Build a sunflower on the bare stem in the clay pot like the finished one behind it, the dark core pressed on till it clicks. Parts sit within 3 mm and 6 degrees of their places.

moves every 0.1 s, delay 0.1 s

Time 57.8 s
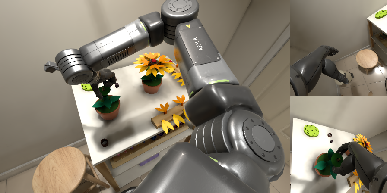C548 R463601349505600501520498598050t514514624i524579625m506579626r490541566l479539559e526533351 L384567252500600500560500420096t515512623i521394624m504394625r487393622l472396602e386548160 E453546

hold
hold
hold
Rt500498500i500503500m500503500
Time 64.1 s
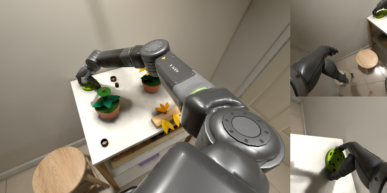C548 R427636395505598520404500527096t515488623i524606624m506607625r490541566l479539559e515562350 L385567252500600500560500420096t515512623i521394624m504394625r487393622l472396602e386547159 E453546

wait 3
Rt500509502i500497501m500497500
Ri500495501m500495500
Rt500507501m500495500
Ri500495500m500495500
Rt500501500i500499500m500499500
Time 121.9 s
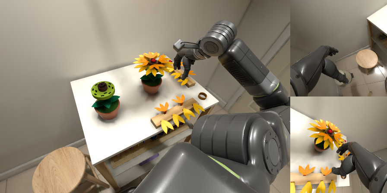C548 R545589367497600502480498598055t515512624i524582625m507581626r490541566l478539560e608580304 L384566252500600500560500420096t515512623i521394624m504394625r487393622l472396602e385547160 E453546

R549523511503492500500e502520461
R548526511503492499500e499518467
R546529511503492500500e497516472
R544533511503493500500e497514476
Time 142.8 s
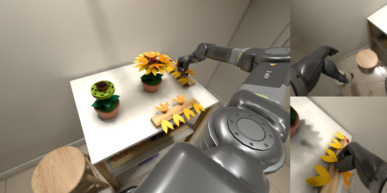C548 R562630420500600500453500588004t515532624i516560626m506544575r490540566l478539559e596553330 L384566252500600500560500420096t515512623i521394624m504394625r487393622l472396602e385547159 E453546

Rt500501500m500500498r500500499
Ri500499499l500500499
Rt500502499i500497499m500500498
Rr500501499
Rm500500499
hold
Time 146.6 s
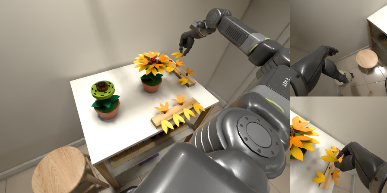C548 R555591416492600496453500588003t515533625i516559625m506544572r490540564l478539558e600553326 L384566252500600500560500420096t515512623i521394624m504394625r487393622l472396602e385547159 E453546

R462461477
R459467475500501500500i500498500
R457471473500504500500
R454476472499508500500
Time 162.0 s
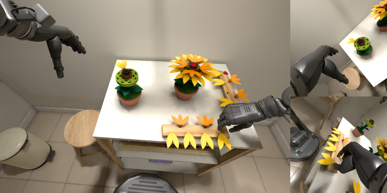C553 R577620304500600499401500513013t515527624i515566626m506544574r490540566l478539559e638548241 L445565336500600500475500403096t515512623i521394624m504394625r487393622l472396602e374546277 E505549

hold
R500501500500498500500
hold
hold
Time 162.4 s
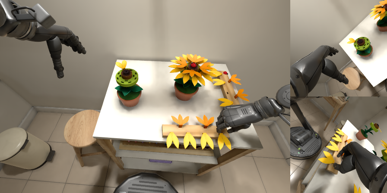C553 R577622304500600500400500504013t515527624i515566626m506544574r490540566l478539559e638548244 L445565336500600500475500403096t515512623i521394624m504394625r487393622l472396602e374546277 E505549

hold
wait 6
R500507502
R500513503500499499500
R500516502
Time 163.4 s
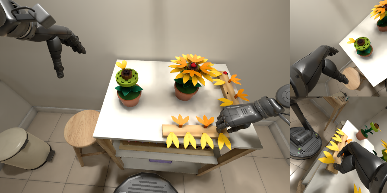C553 R577623304500600500400500504013t515527624i515566626m506544574r490540566l478539559e637548244 L445565336500600500475500403096t515512623i521394624m504394625r487393622l472396602e374546277 E505549

R500513500
R500508499
hold
hold
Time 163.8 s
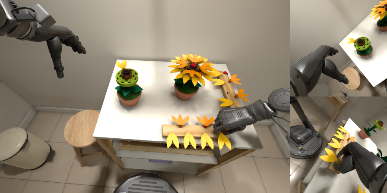C553 R577629304501600500400501503013t515527624i515566626m506544574r490540566l478539559e637549247 L445565336500600500475500403096t515512623i521394624m504394625r487393622l472396602e374546277 E505549

Rt500503500i500497500
Rt500505500i500495500
R500500500i500494500
Rt500504500i500494500
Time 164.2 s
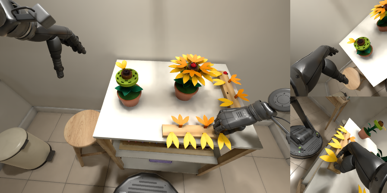C553 R577629304501600500400501503008t515530624i515563626m506544574r490540566l478539559e637549247 L445565336500600500475500403096t515512623i521394624m504394625r487393622l472396602e374546277 E505549

Rt500504500i500495500
Ri500497500
Rt500499500
Rt500500499i500497499m500500499r500500499
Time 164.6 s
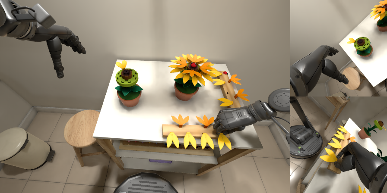C553 R577629304501600500400501503003t515533624i516559626m506544574r490540566l478539559e637549247 L445565336500600500475500403096t515512623i521394624m504394625r487393622l472396602e374546277 E505549

Rt501502500i501496499m500500498l501500499
hold
Rt500502500r500500499
Rl500501499
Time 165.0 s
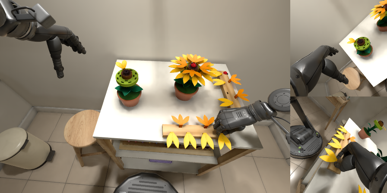C553 R577629304501600500400501503003t515533625i516558626m506544573r490540565l479539558e637549247 L445565336500600500475500403096t515512623i521394624m504394625r487393622l472396602e374546277 E505549

hold
hold
Rm500500499
hold
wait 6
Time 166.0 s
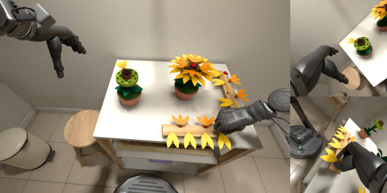C553 R577629304501600500400501503003t515533625i516557626m506544572r490540564l478540558e637549247 L445565336500600500475500403096t515512623i521394624m504394625r487393622l472396602e374546277 E505549

R500498501496500501500
R500497502493500501500
R499494502
R499491501498500500500
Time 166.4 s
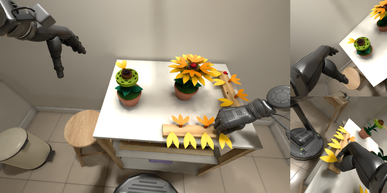C553 R577628305500600494400500503003t515533625i516557626m506544572r490540564l478540558e636549249 L445565336500600500475500403096t515512623i521394624m504394625r487393622l472396602e374546277 E505549

R500486500
R499482499500501500500
R494476502500504500500
R488471505499507500500e501490498
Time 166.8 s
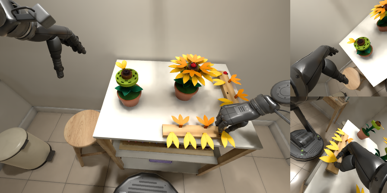C553 R577623305500600493400500504003t515533625i516557626m506544572r490540564l478540558e637548248 L445565336500600500475500403096t515512623i521394624m504394625r487393622l472396602e374546277 E505549

R477466510499511500500
R466464515499513500500
R459466518499514501500
R456468519500514501500e489480526
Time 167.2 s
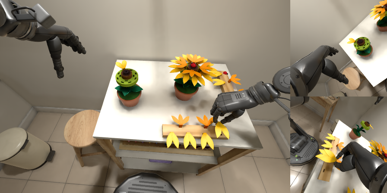C553 R566609310499600492402500519003t515533625i516557626m506544572r490540564l478540558e636544250 L445565336500600500475500403096t515512623i521394624m504394625r487393622l472396602e374546277 E505549

R455471519500515501500
R454473519499515500500
R454475519499515501500
R453476520500515501500e473469534
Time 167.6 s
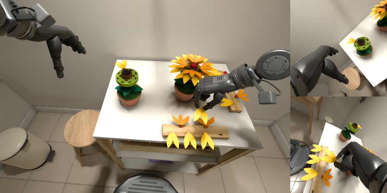C553 R548598317497600492408500539003t515533625i516557626m506544572r490540564l478540558e630535262 L445565336500600500475500403096t515512623i521394624m504394625r487393622l472396602e374546277 E505549

R452478521500515501500
R452479521500515501500
R452480520500515501500
R452481520500515501500e454464527
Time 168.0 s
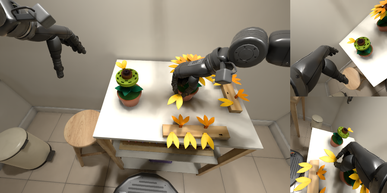C553 R529589326494600492418499557003t515533625i516557626m506544572r490540564l478540558e618523276 L445565336500600500475500403096t515512623i521394624m504394625r487393622l472396602e374546277 E505549

R452483520500515501500e450465524
R452484521500515501500e446468521
R451486521500515501500e444473519
R450488521500515501500e442478517
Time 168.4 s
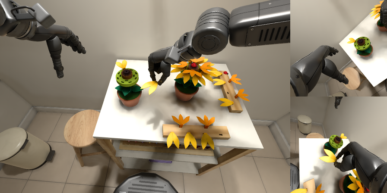C553 R509583335492599493431499572003t515533625i516557626m506544572r490540564l478540558e598509286 L445565336500600500475500403096t515512623i521394624m504394625r487393622l472396602e374546277 E505549

R450491521500515501500
R451494521500514501500e450500518
R455499519500513501500e458512520
R461504517501512502500e463516518
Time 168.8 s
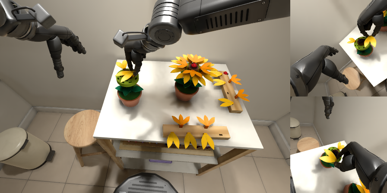C553 R488580344490599494447500585003t515533625i516557626m506544572r490540564l478540558e576504294 L445565336500600500475500403096t515512623i521394624m504394625r487393622l472396602e375546277 E505549

R471508513501510501500
R479512508501508501500e474512510
R487512505501506501500e483513509
R493512502500505501500e490512507
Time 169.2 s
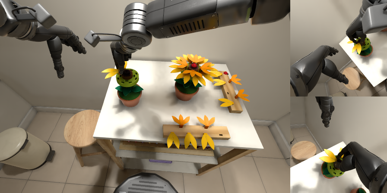C553 R476584349488599496458499591003t515533625i516557626m506544572r490540564l478540558e563510299 L445565336500600500475500403096t515512623i521394624m504394625r487393622l472396602e375546277 E505549

R497511501500504500500e493508504
R499509499
R500504499501501500500
hold
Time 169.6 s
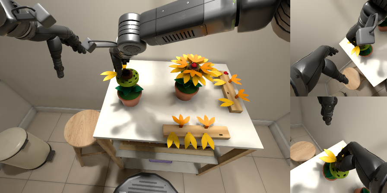C553 R475589350488599497462499593003t515533625i516557626m506544572r490540564l478540558e560513301 L445565336500600500475500403096t515512623i521394624m504394625r487393622l472396602e375546277 E505549

R501499499
hold
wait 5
R502498498
hold
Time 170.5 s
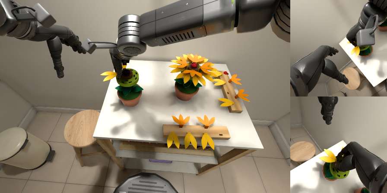C553 R475589350488599497463498593003t515533625i516557626m506544572r490540564l478540558e560513301 L445565336500600500475500403096t515512623i521394624m504394625r487393622l472396602e375546277 E505549

hold
hold
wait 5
R501501499497503500500
R501503500494506500500
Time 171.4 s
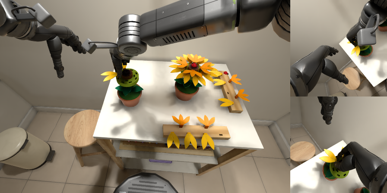C553 R475589350488599497463498593003t515533625i516557626m506544572r490540564l478540558e560513301 L445565336500600500475500403096t515512623i521394624m504394625r487393622l472396602e375546277 E505549

R500503500495505500500
R500503499
R501502498
R502502498
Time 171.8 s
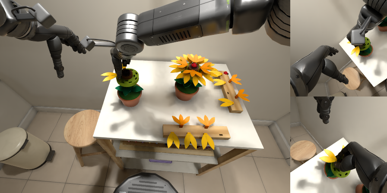C553 R475590349488599492468504595003t515533625i516557626m506544572r490540564l478540558e559515302 L445565336500600500475500403096t515512623i521394624m504394625r487393622l472396602e375546277 E505549

R501502499
R501503499
hold
Ri500499500
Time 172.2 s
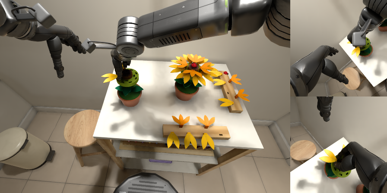C553 R475592350488599492468504595003t515533625i516557626m506544572r490540564l478540558e559515303 L445565336500600500475500403096t515512623i521394624m504394625r487393622l472396602e375546277 E505549

R501499499t500501500
Rt500499500i500501500
Rt500498500
Rt500497500i500502500
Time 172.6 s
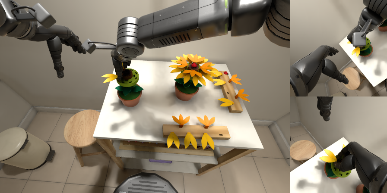C553 R475592350488599492468504595004t515532625i516558626m506544572r490540564l478540558e559515303 L445565336500600500475500403096t515512623i521394624m504394625r487393622l472396602e375546277 E505549

Rt500497500i500503500
Rt500499500i499505500m500500501r500500501l500500501
Rt500501500m500500502
hold
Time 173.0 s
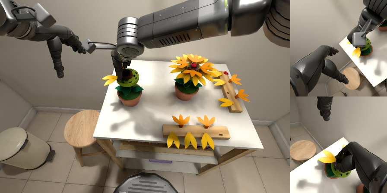C553 R475592350488599492468504595008t515530625i516561626m506544572r490540565l478540558e559515303 L445565336500600500475500403096t515512623i521394624m504394625r487393622l472396602e375546277 E505549

Rr500500501l501500501
Rm500500501
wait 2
R501496499
R501492499
R501489499
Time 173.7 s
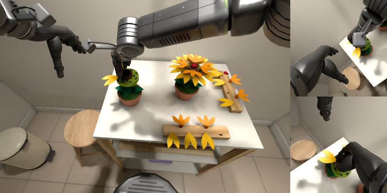C553 R475592349488599492468504595008t515531625i515563626m506544574r490540566l479540559e559515303 L445565336500600500475500403096t515512623i521394624m504394625r487393622l472396602e375546277 E505549

R503487498500501500500t501498500i500502500
R512484498501502499500t500496500i499504500
R525481497501502498500e517486492
R540480497501503497500i500502500e527482488
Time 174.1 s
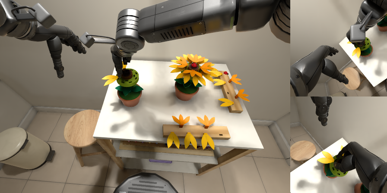C553 R476587349488599493469503595010t515529625i515564626m506544574r490540566l479540559e561513301 L445565336500600500475500403096t515512623i521394624m504394625r487393622l472396602e375546277 E505549

R551482496501504497500t500499500e536482485
R557485495501504497500e541485483
R559488495501504496500e542488481
R558491496501504496500e540491480
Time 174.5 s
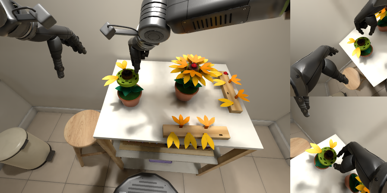C553 R495580348492600495474503597013t515527625i515566626m507544574r490540566l479540559e575506295 L445565336500600500475500403096t515512623i521394624m504394625r487393622l472396602e375546277 E505549

R557492496501504496500e540495479
R558494496501504496500e540497478
R559496495501504496500e539500477
R559498495501504496500e537502476
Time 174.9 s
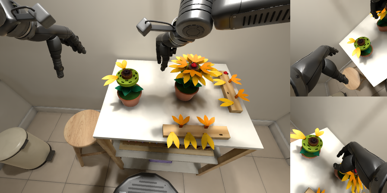C553 R518577347497600497480502598013t515527625i515566626m507544574r490540566l479540559e591503287 L445565336500600500475500403096t515512623i521394624m504394625r487393622l472396602e374546277 E505549

R559500495501504496500e540511477
R558501496501504496500e541518478
R558504496501505496500e541525478
R558507496501505496500e539528477
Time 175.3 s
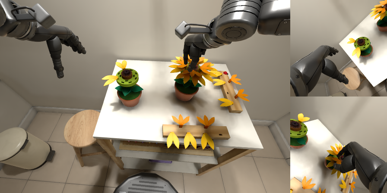C553 R542577346502600499485502599013t515527625i515566626m507544574r490540566l479540559e608508277 L445565336500600500475500403096t515512623i521394624m504394625r487393622l472396602e374546277 E505549

R557509496500504496500e534526476
R557511497500504496500e532528475
R556515496500504496500e528528475
R554519496501504496500e525531476
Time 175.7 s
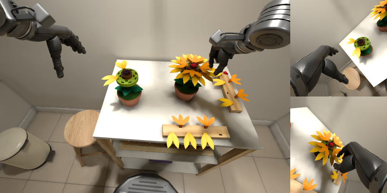C553 R566581344507600499492501600013t515527625i515566626m507544574r490540566l479540559e622519267 L445565336500600500475500403096t515512623i521394624m504394625r487393622l472396602e374546277 E505549

R552523497501504496500e521532478
R549529497501505496500e517529480
R545534497501505496500e513526483
R540539497501504496500e509525488
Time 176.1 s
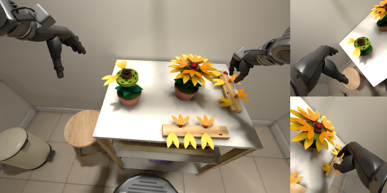C553 R587591343512599499498501600013t515527625i515566626m507544574r490540566l479540559e631531258 L445565336500600500475500403096t515512623i521394624m504394625r487393622l472396602e374546277 E505549

R534544498500504496500
R525544498500504496500
R516540499500503496500
R508533499501503497500e500516505 Le500501500
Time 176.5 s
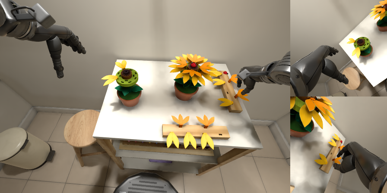C553 R602608342517599499504501600013t515527625i515566626m507544574r490540566l479540559e634540254 L445565336500600500475500403096t515512623i521394624m504394625r487393622l472396602e374546277 E505549

R504527500501502498500
R502521499500502499500
R500515500500501499500
R499508500
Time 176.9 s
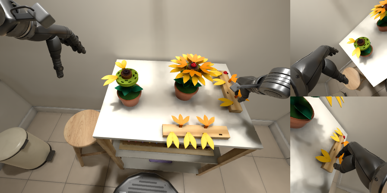C553 R604620342520598498507500600013t515527625i515566626m507544574r490540566l479540559e634545256 L445565336500600500475500403096t515512623i521394624m504394625r487393622l472396602e374546277 E505549

hold
R500499499
hold
hold
hold
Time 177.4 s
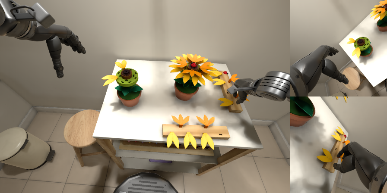C553 R604622342521598498508500600013t515527625i515566626m507544574r490540566l479540559e634545257 L445565336500600500475500403096t515512623i521394624m504394625r487393622l472396602e374546277 E505549

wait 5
R499499500
hold
hold
hold
R499507500
R498513500500501500500
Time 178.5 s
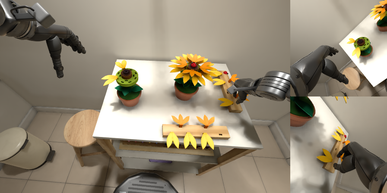C553 R604622342521598498508500600013t515527625i515566626m507544574r490540566l479540559e634545257 L445565336500600500475500403096t515512623i521394624m504394625r487393622l472396602e374546277 E505549

R498516499
R499513500
R499508499
hold
